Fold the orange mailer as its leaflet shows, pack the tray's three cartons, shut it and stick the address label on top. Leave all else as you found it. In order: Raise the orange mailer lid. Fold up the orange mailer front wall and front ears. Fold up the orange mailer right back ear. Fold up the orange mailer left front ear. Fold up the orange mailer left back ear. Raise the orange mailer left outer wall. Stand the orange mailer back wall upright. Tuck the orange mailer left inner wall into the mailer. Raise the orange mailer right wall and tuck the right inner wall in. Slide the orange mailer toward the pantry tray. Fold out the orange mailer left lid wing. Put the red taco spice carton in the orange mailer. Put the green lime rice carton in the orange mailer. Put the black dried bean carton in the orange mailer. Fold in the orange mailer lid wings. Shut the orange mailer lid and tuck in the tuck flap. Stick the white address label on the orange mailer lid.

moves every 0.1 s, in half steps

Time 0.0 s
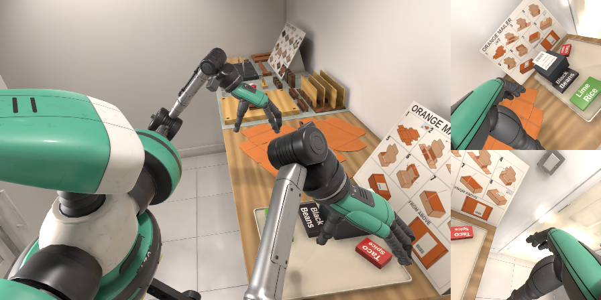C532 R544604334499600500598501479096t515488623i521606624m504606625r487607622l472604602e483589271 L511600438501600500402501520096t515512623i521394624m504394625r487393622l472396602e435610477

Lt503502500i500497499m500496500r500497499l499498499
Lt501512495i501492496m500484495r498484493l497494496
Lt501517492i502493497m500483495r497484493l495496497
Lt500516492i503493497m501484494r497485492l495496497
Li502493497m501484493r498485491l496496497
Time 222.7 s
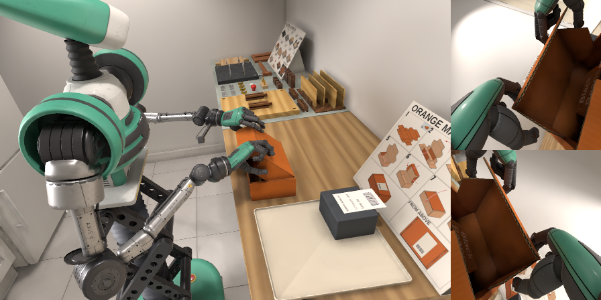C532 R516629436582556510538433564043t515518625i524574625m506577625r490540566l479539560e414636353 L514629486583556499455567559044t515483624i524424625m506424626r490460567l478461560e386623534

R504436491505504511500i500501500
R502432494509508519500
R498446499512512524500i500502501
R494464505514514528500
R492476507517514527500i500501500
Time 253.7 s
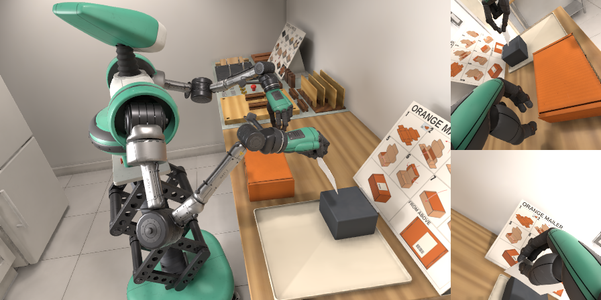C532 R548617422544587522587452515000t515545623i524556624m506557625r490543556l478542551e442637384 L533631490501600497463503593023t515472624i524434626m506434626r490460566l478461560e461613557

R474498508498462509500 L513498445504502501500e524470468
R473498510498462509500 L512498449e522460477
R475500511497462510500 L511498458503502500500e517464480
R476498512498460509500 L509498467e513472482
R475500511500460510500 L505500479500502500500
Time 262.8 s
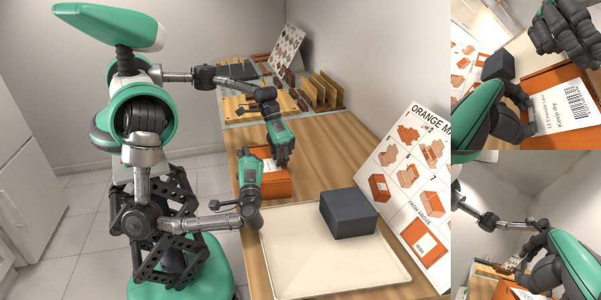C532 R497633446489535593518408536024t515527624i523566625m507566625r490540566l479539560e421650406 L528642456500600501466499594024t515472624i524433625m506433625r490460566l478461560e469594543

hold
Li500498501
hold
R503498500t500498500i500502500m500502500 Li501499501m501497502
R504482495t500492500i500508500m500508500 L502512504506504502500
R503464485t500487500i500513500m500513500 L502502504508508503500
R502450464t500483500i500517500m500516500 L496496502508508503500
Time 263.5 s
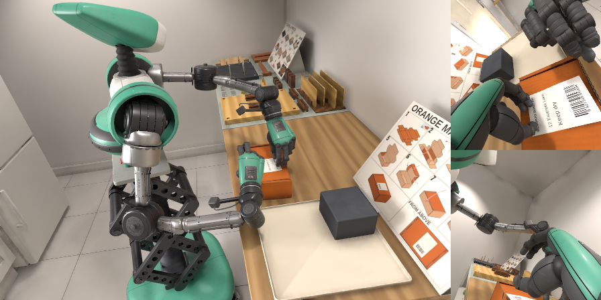C532 R498628444489535593518409536042t515518625i524576626m507576625r490540566l479539560e422650405 L528642456499600504469496595025t515472624i524432626m507432626r490460566l478461560e469594542

R500446443t500482500i500518500m500517500 L489490502m500498501
R499456427t500485500i500515500m500515500 L471488499i499501500m499499500
R499472420 L455488497i499502499m499502499
R498484429 L445496497e497492535
R499490444 L445504497m500502499
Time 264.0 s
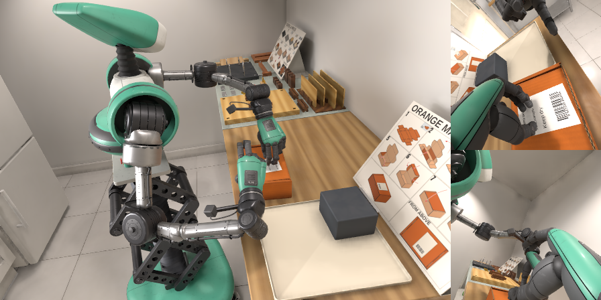C532 R497620426489535593518408536077t515501625i524593626m507593625r490540566l479539560e425647398 L518640456499600505470495595024t515472624i524434625m506433626r490460566l478461560e469592547

R499494467500500500500t500499500 L460514498
L478518499m500501499
L491520498
L497518500
L499516502
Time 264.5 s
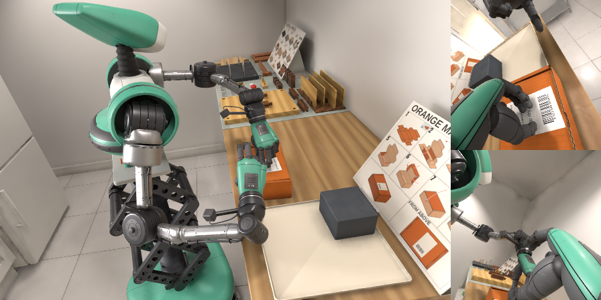C532 R497619423489535593518409536078t515500625i524593626m507593625r490540566l479539560e426646396 L514643455499600504470496595022t515472624i523435625m506435624r490460566l478461560e468593550

L498518503m500499501
Li501498501
L499516504m500498502
L499508504i501497502m501497502
L498498503
L495492504
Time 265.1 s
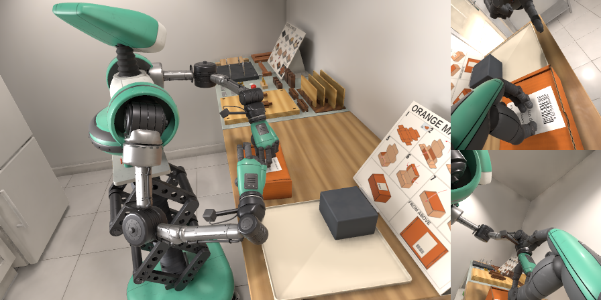C532 R497619423489535593518409536078t515500625i524593626m507593625r490540566l479539560e426646396 L514642455499600504470496595022t515472624i523435625m506435625r490460566l478461560e468593550

L492486501i501498501m500498501
R500500500 L483484500i500500499
L470488500i500501499m500501499
L463498500m500501499
L461506499e496492519
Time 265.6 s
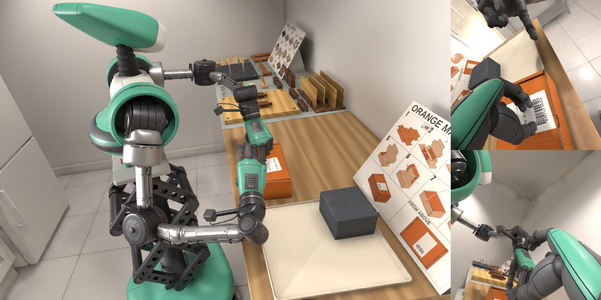C532 R497619423489535593518409536078t515500625i524593626m507593625r490540566l479539560e426646396 L509640456499600505470495595023t515472624i524434625m507433625r490460566l478461560e468592553

L473514500e497500510
L483518500e498504506
L493520500
L499518502
L500518503
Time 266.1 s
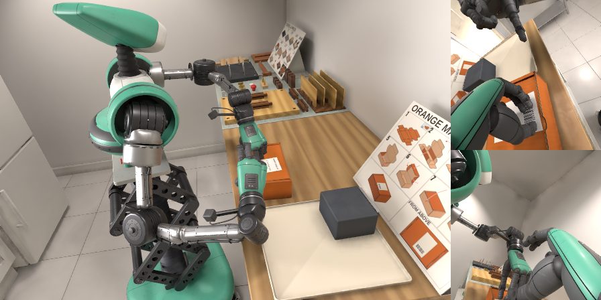C532 R497619423489535593518409536078t515500625i524593626m507593625r490540566l479539560e426646396 L505643455499600505470495595023t515472624i524435625m507435625r490460566l478461560e467592554

hold
Li500499501
L499518504i500498501m500498501
hold
Lm500497502
Li500497501
hold
Li500496502
Lm500496502
hold
R500500500
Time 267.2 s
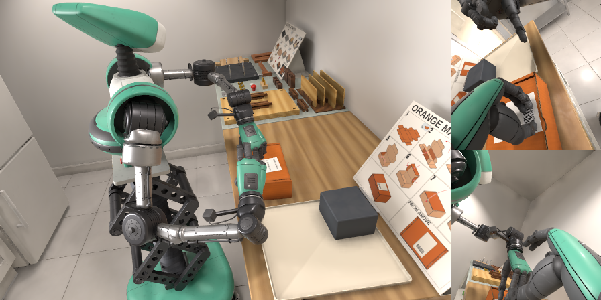C532 R497619423489535593518409536078t515500625i524593626m507593625r490540566l479539560e426646397 L504643455499600503470497595022t515472624i523435625m506435625r490460566l478461560e467593555

Li501495501
Lm501496502
R503500500
Lm501495502
L502514504t500505500i501490501m500490502
L500506503t500510500i501482500m500483501
L502496501t500515500i501474499m500475500
L503482500t500517500i500469498m500469499
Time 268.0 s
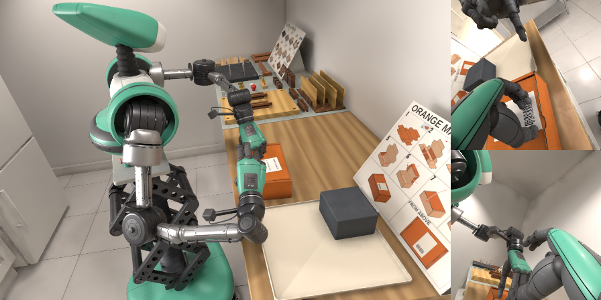C532 R497619423489535593518409536078t515500625i524593626m507593625r490540566l479539560e426646397 L504642456499600505470495595045t515481624i524420625m506422625r490460566l478461560e467592555

L503466502t500519500i499477498m500469497
L500452510i499494500m500489499
L500446527497498500500i500504502m500503501
L505446551496492499500m500510502
L511450573494488498500i500504501e478480568
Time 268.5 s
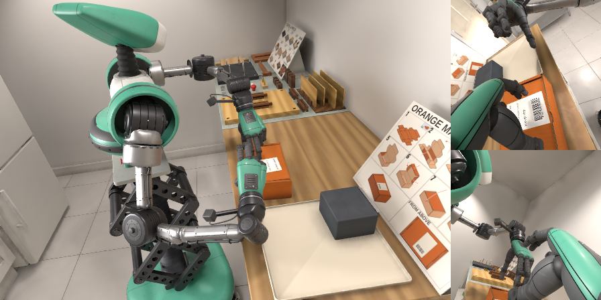C532 R497619423489535593518408536078t515500625i524593626m507593625r490540566l479539560e426646397 L505631461499600504468496595081t515500624i524405626m506403625r490460566l478461560e466588560

L513460587492486497500e469486576
L514468592491484496500e461494580
L514472592491484496500m500501500
L516474593491484496500
L516474593491484496500
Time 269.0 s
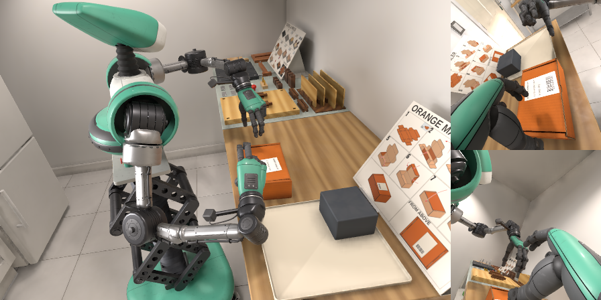C532 R497619423489535593518408536078t515500625i524593626m507593625r490540566l479539560e426646397 L509623483503600496456505590078t515500624i524407626m506406625r490460566l478461560e456587580

L514476589491484496500
L512478581492486497500
L512480571492488497500
L510482557494490498500e466496532
L506490539496492499500
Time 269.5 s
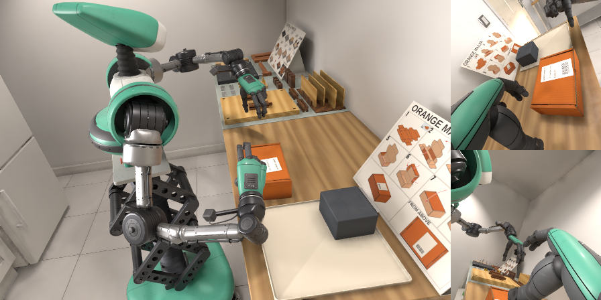C532 R497619423489535593518409536078t515500625i524593626m507593625r490540566l479539560e426646397 L513617502507599489446513583078t515500624i524407626m506406625r490460566l478461560e445588593

hold
hold
hold
hold
hold
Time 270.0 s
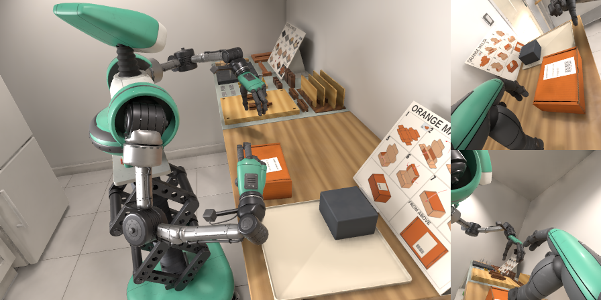C532 R497619423489535593518409536078t515500625i524593626m507593625r490540566l479539560e426646397 L513617505508599488444514582078t515500624i524407626m506406625r490460566l478461560e443588594

hold
hold
L500498500
hold
hold
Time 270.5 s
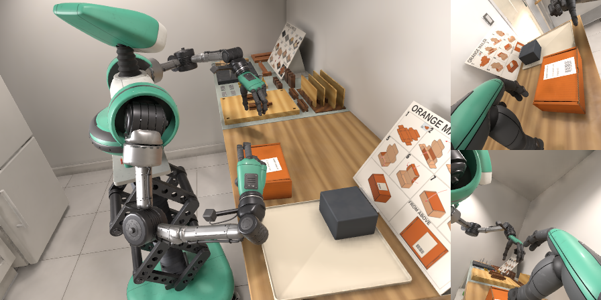C532 R497619423489535593518409536078t515500625i524593626m507593625r490540566l479539560e426646397 L513616505508599488444514582078t515500624i524407626m506406625r490460566l478461560e443588594

hold
hold
hold
hold
hold
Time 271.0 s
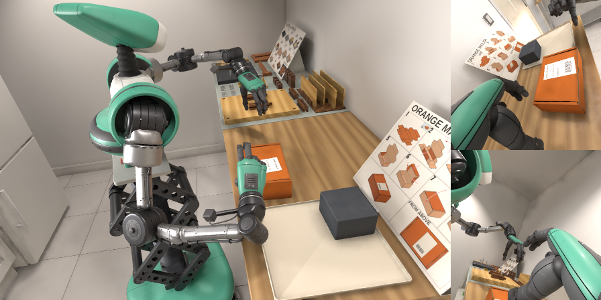C532 R497619423489535593518409536078t515500625i524593626m507593625r490540566l479539560e426646397 L513616505508599488444514582078t515500624i524407626m506406625r490460566l478461560e443588594

done
